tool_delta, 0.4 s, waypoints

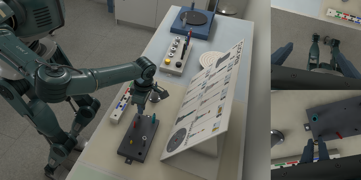R 51 737 638, 0 100 1, -36 1 -93, 12. L -56 465 961, 0 100 0, -35 0 -94, 110. Base. Camera 803, 3 70 71, 100 -4 0

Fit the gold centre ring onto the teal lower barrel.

R514404442500500500488 L500500500
